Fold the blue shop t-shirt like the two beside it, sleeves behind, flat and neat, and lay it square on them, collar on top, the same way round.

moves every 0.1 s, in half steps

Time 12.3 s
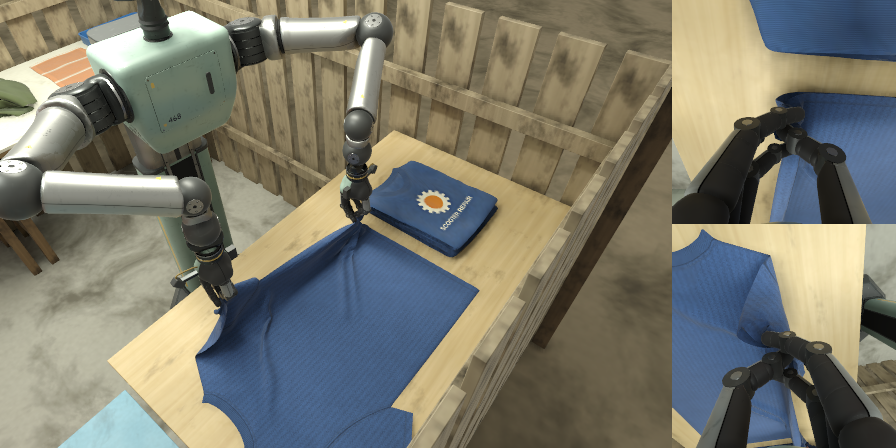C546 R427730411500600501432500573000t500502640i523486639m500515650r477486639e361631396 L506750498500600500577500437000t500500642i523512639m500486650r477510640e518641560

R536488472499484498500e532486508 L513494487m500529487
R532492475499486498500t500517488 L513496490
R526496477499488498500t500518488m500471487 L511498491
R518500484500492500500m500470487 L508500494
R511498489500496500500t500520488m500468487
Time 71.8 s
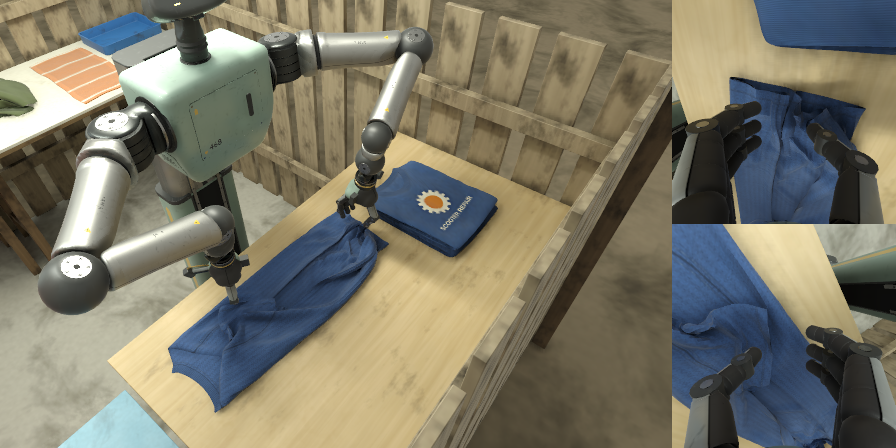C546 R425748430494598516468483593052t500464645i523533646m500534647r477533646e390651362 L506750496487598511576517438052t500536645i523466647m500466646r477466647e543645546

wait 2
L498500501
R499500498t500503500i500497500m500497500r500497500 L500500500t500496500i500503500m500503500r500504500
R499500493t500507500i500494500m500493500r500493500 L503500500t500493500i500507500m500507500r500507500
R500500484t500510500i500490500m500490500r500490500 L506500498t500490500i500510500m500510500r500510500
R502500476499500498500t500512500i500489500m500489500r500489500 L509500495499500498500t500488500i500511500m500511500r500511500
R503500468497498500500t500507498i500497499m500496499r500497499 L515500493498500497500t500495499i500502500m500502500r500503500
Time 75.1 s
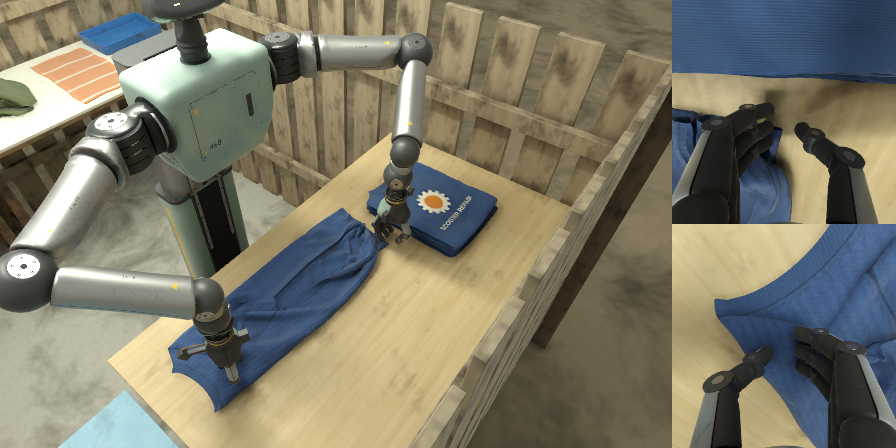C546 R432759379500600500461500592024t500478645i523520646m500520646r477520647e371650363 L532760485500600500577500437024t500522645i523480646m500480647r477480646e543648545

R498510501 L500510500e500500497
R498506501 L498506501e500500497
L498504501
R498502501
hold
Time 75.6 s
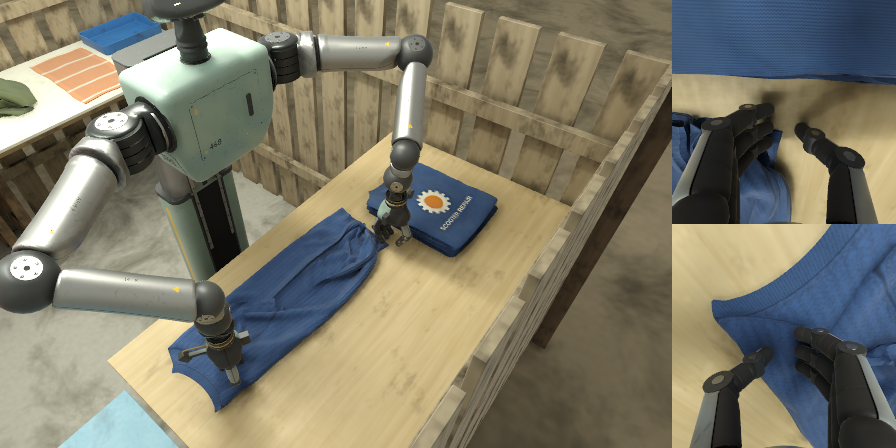C546 R432761379500600500461500592024t500478645i523520646m500520646r477520646e371651363 L532762484500600500577500437024t500522645i523480646m500480647r477480646e543648544

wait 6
L498502501
hold
L498502501
R500502500 L500502500
R502502499 L502502499
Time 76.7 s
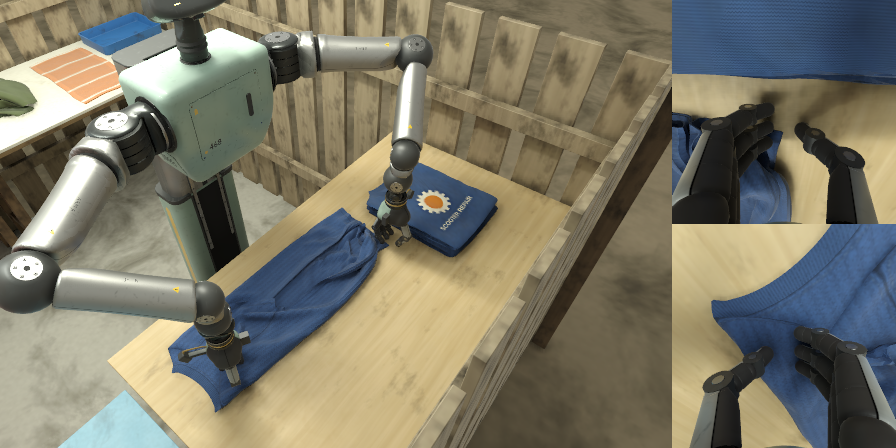C546 R432761379500600500461500592024t500478645i523520646m500520646r477520646e371651363 L532762484500600500577500437024t500522645i523480646m500480647r477480646e543649544

R502500499500498500500 L502502499
R502500496 L504500499
R502500493499498498500 L506500498
R504500489499498498500 L509500495
R506500488500498500500 L511500494
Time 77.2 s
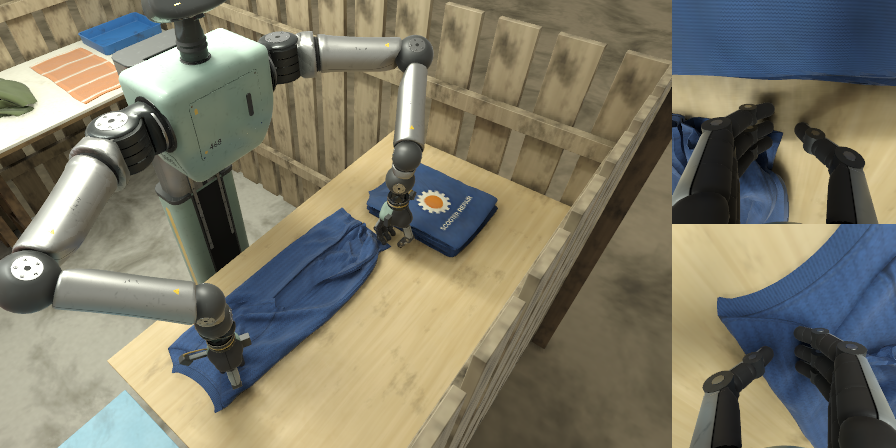C546 R433761377500600500460500592024t500478645i523520646m500520646r477520646e372651363 L534763483500600500577500437024t500522645i523480646m500480647r477480646e543649544

R506500488500496500500 L512500493
R506500485 L512500493
R505500483500498500500 L512500493
R505500483500498500500 L515500493
R506500485500498500500 L515500493
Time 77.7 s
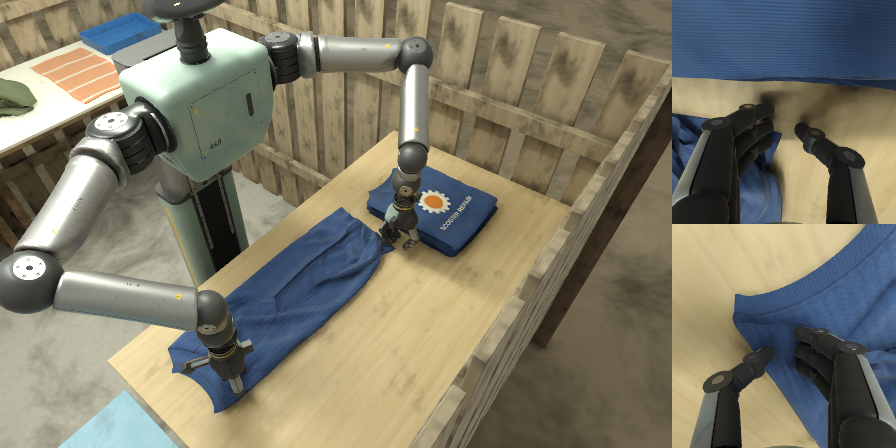C546 R434761373500600500457500590024t500479645i523520646m500520646r477520646e373650362 L538763481500600500577500437024t500522645i523480646m500480647r477480646e543649542

R506500488 L511500494
R503500490 L508500497
R501500494 L506500498r500501500
R500500497
hold
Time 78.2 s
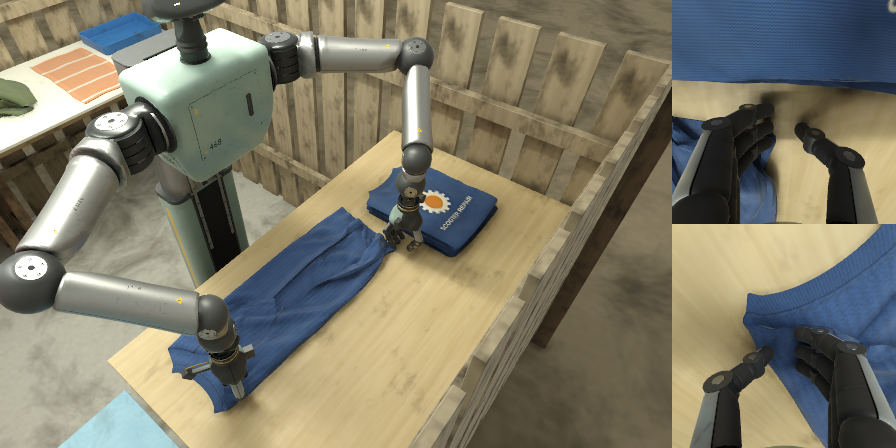C546 R435761370500600500457500590024t500479645i523520646m500520646r477520646e373650362 L540762480500600500577500437024t500522645i523480646m500480647r477480646e543649541

hold
hold
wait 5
R498500501500498500500
R499500498 L498502501
R502500496
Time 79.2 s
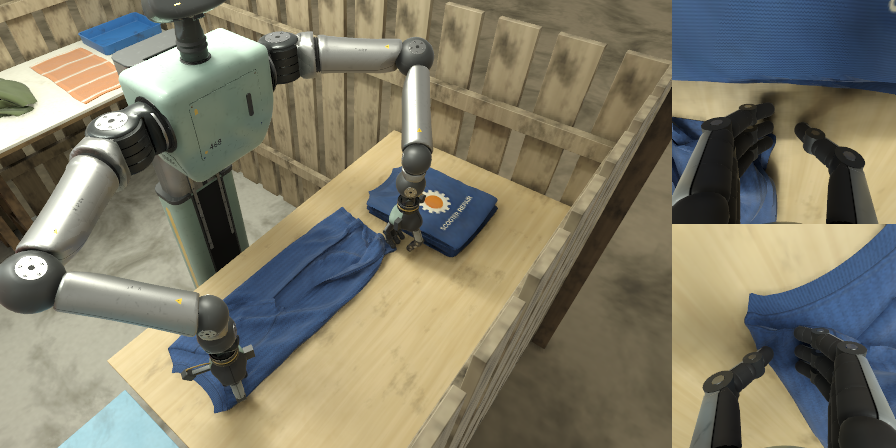C546 R435761370500600500456500590024t500479645i523520646m500520646r477520646e373650362 L540763480500600500577500437024t500522645i523480646m500480647r477480646e543649541

R504500492500498500500 L498502501r500500501
R505500491 L500502500
R504500489499498498500
R506500488499496498500 L502502499
R505500486500496500500 L504502499
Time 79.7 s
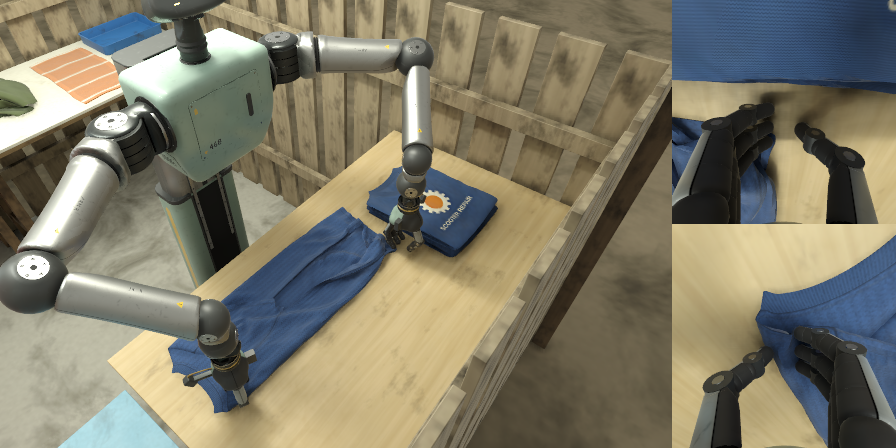C546 R437761367500600500454500589024t500479645i523520646m500520646r477520647e374650362 L540763480500600500577500437024t500522645i523480646m500480647r477480647e543649541

R506500485500496500500 L506502498
R506500485500496500500 L508502497r500500499
R507500487500496500500 L511502494
R507500487 L511502494
R507500487500496500500 L513502495r500501500
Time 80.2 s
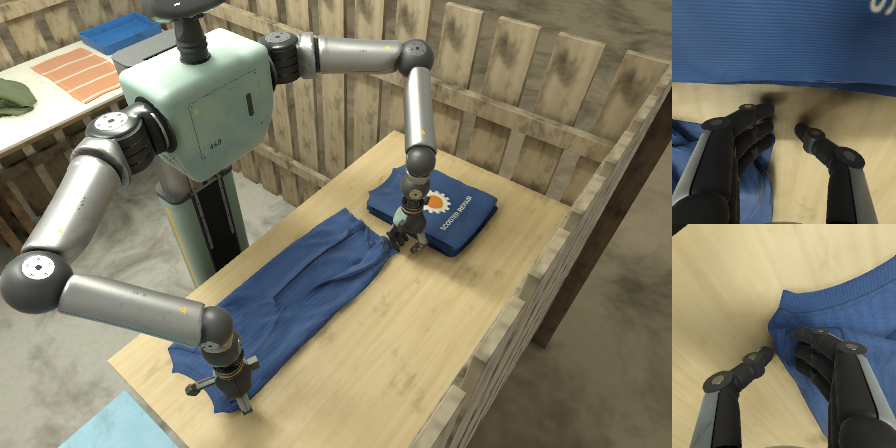C546 R439761363500600500451500587024t500479645i523520646m500520646r477520647e376650362 L543763478500600500577500437024t500522645i523480646m500480647r477479646e543649539

R505500486 L513500495
R503500490 L511500494
R502500493498498501500 L509500495
R503500495 L506502498
R502500496499498498500 L504502499r500501500
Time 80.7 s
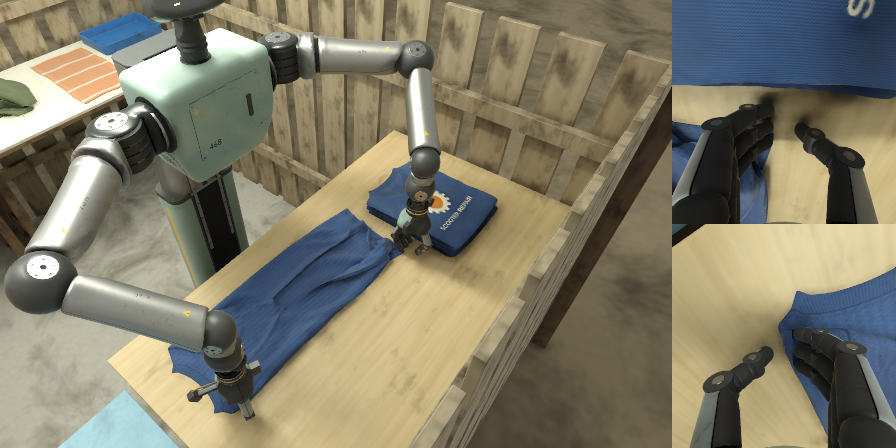C546 R441761360500600500449500586024t500479645i523520646m500520646r477520647e378650362 L546763477500600500577500437024t500522645i523480646m500480647r477480646e543649538

hold
R498502501500500500500
hold
hold
R498496501 L498498501
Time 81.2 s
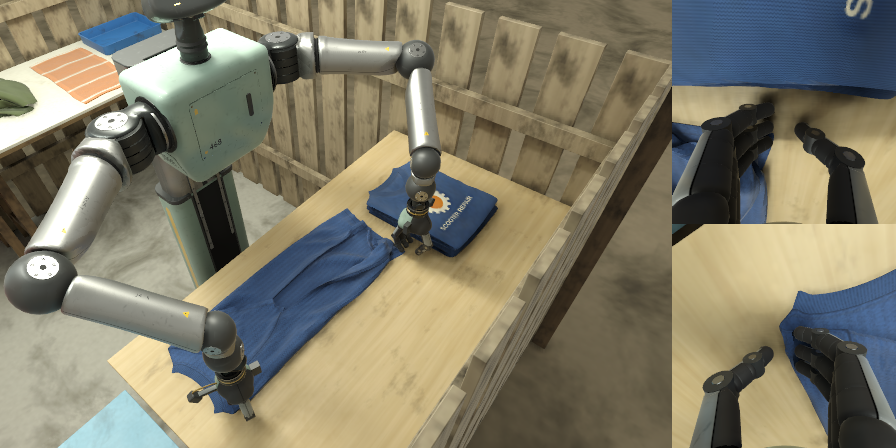C546 R440761360500600500449500586024t500479645i523520646m500520646r477520647e378650362 L546763477500600500577500437024t500522645i523480646m500480647r477480646e543649538

R498492501e500490500 L498496501
R498486501 L500494500
R500480503500498500500 L500492503
R501476504 L498488501r500499500
R501478504500498500500 L498484501
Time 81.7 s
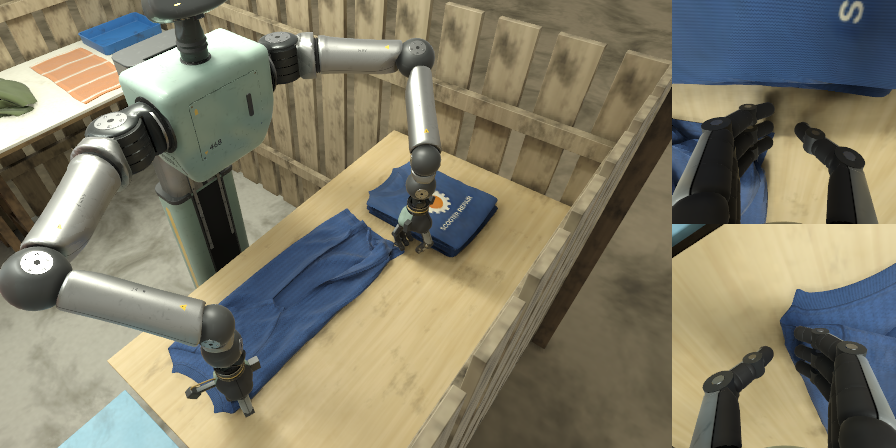C546 R441756360500600500448500585024t500479645i523520646m500520646r477520647e377648362 L546761477500600500577500437024t500522645i523480646m500480647r477480646e543648538

R502484506500494500500 L498482501
R507492512500492500500 L498480501
R515496526500488500500 L498478501
R524500540500486500500 L496476501e499480498
R532500557500484500500 L489476496
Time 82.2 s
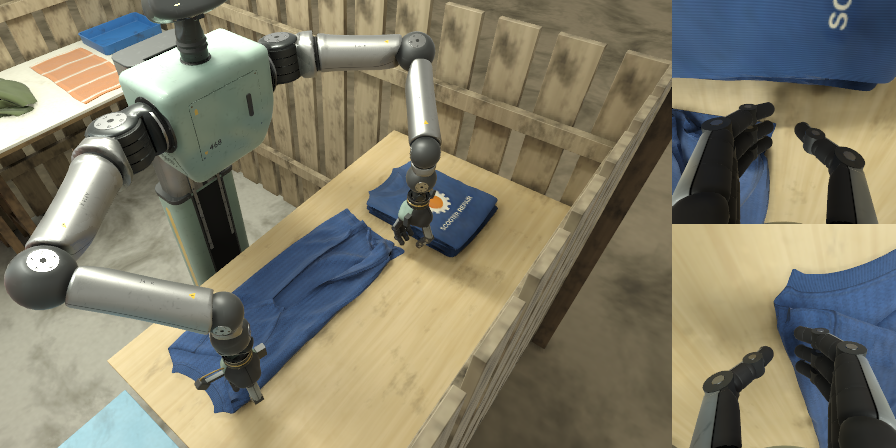C546 R445755367500600500440500580024t500479645i523520646m500520646r477520647e380647362 L546755477500600500577500437024t500522645i523480646m500480647r477480647e543645540

R536500566500484500500 L485476494
R540500570500484500500e554498501 L481484492
R539500569500484500500e559494504 L479494493
R535500561500482500500 L477498493
R529502551500484500500 L474500490
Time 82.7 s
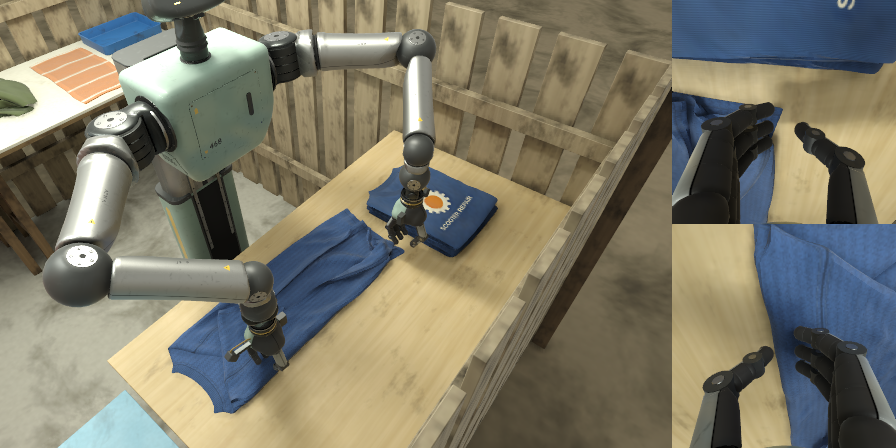C546 R455755384500600500428500569024t500479645i523520646m500520646r477520647e394646363 L540752474500600500577500437024t500522645i523480646m500480647r477480647e543642538

R517504535500488500500 L473500488
R510506523502492499500 L473500488
R505514513502494499500 L473500488
R503522510500496500500 L473500488
R502522506500496500500 L480500490
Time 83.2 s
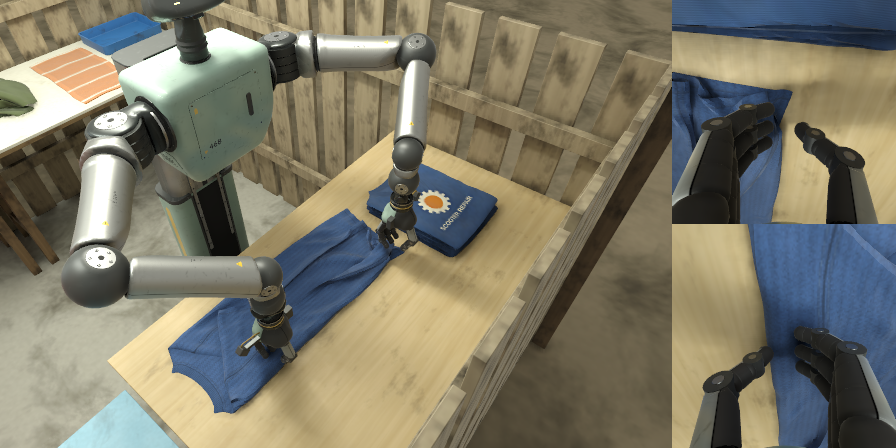C546 R458758389500600500423500564024t500479645i523520646m500520646r477520647e400649364 L533752471500600500577500437024t500522645i523480646m500480647r477480647e543643534

R501520504 L482500494
R500514503 L486500495
R500508503 L490500497
L494500499
R498502501
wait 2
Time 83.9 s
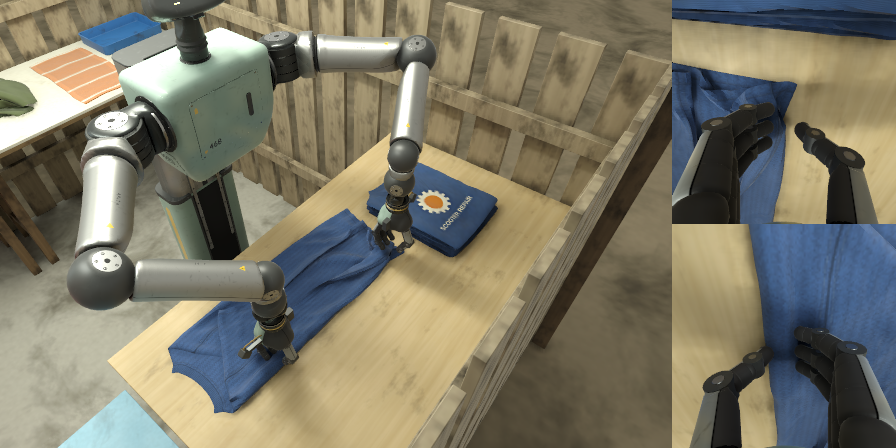C546 R458761390500600500423500563024t500479645i523520646m500520646r477520646e401651364 L531752469500600500577500437024t500522645i523480646m500480647r477480647e543643532

R500500500
R502500499
R505500496
R507500492
R508500491
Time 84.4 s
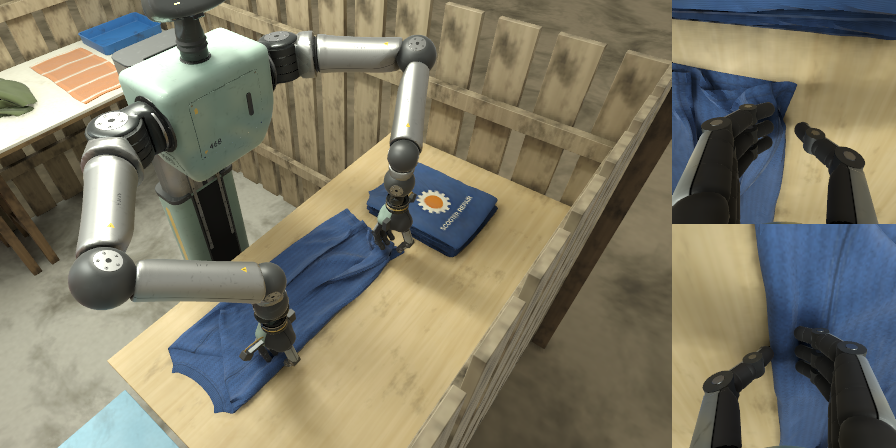C546 R460761388500600500423500563024t500479645i523520646m500520646r477520646e402651364 L531752469500600500577500437024t500522645i523480646m500480647r477480647e543643532

R510500490
R511500491
R513500490
R511500489
R510500490
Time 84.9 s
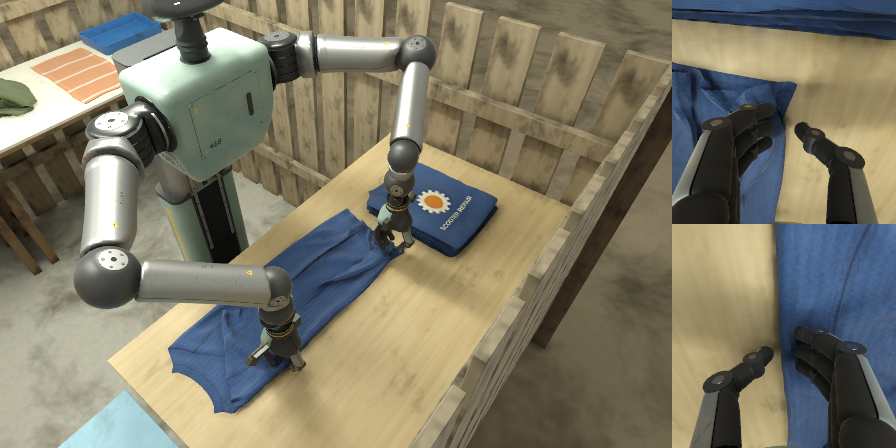C546 R463761385500600500423500563024t500479645i523520646m500520646r477520646e403651365 L531752469500600500577500437024t500522645i523480646m500480647r477480647e543643532

R508502491
R507502492
R503500495
R503500498
hold
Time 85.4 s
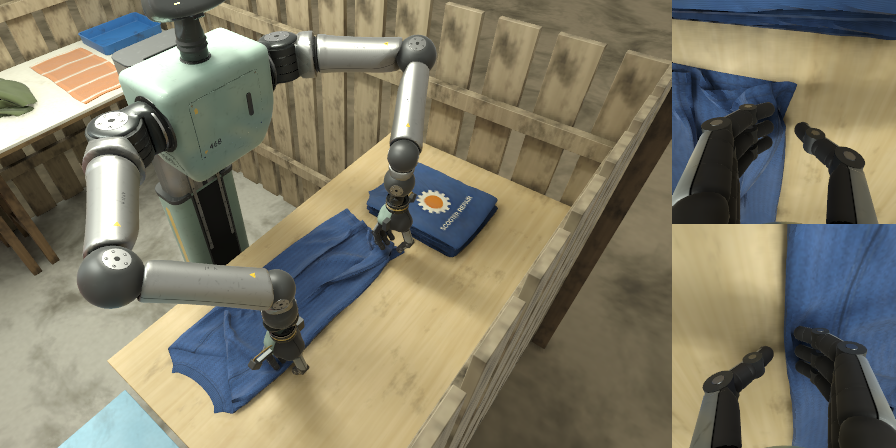C546 R465761384500600500423500563024t500479645i523520646m500520646r477520646e405651365 L531752469500600500577500437024t500522645i523480646m500480647r477480647e543643532

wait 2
R498498501
R498496501
R498494501
R498492501
R498490501
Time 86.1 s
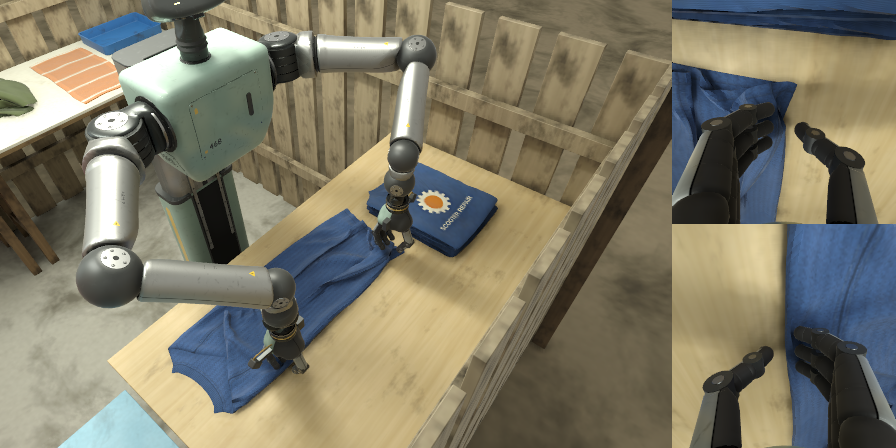C546 R465760384500600500423500563024t500479645i523520646m500520646r477520646e404650365 L531752469500600500577500437024t500522645i523480646m500480647r477480647e543643532

R498488501
R501484502
R501482502
R500482503
R501482504
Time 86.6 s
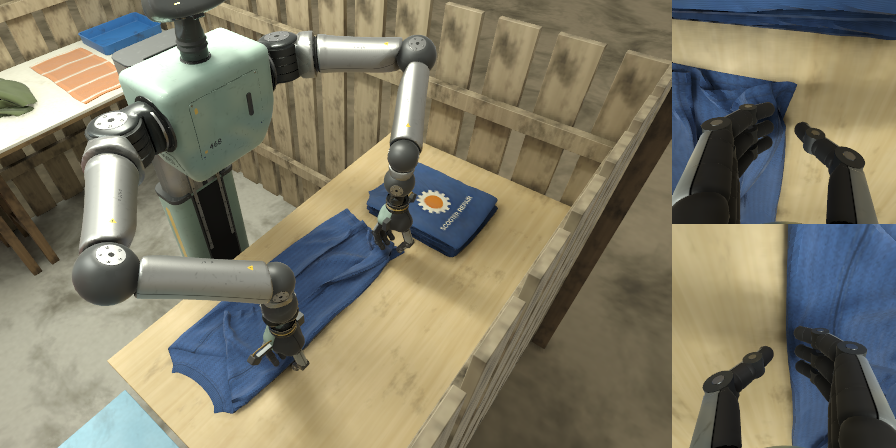C546 R465756384500600500423500563024t500479645i523520646m500520646r477520646e404648365 L531752469500600500577500437024t500522645i523480646m500480647r477480647e543643532

R502484506
R501486507
R501488512500500497500
R502490519502500496500e497490500 Le501500502
R502490532505500496500
